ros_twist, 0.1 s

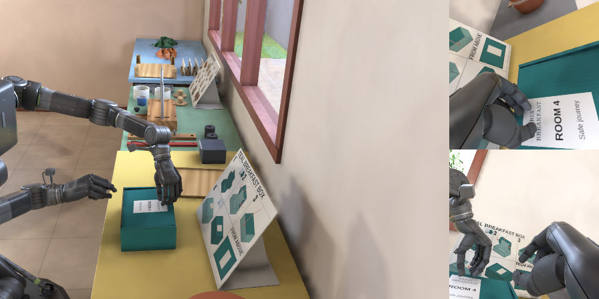R 501 -89 190, 78 39 -48, 56 -10 82, 5, tips 15 33 124, 16 61 125, 6 44 74, -10 41 66, -21 39 60. L 640 27 113, -6 -5 -100, -64 77 0, 18, tips 15 -30 124, 21 -63 125, 4 -63 125, -13 -64 121, -27 -67 109. Base. Camera 944 -1242 925, -7 90 -42, 99 12 7

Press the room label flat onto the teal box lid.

right_twist: {linear: {x: 0.000, y: 0.000, z: 0.000}, angular: {x: 0.00, y: 0.00, z: 0.00}}
right_gripper: {position: 0.005}
right_thumb: {thumb_x: 0.000, thumb_y: 0.000, thumb_z: 0.000}
right_index: {index_x: 0.000, index_y: 0.000, index_z: 0.000}
right_middle: {middle_x: 0.000, middle_y: 0.000, middle_z: 0.000}
right_ring: {ring_x: 0.000, ring_y: 0.000, ring_z: 0.000}
right_little: {little_x: 0.000, little_y: 0.000, little_z: 0.000}
left_twist: {linear: {x: -0.016, y: 0.001, z: 0.131}, angular: {x: 0.00, y: 0.00, z: 0.00}}
left_gripper: {position: 0.019}
left_thumb: {thumb_x: 0.000, thumb_y: 0.000, thumb_z: 0.000}
left_index: {index_x: 0.000, index_y: 0.000, index_z: 0.000}
left_middle: {middle_x: 0.000, middle_y: 0.000, middle_z: 0.000}
left_ring: {ring_x: 0.000, ring_y: 0.000, ring_z: 0.000}
left_little: {little_x: 0.000, little_y: 0.000, little_z: 0.000}
cmd_vel: {linear: {x: 0.000, y: 0.000}, angular: {z: 0.00}}
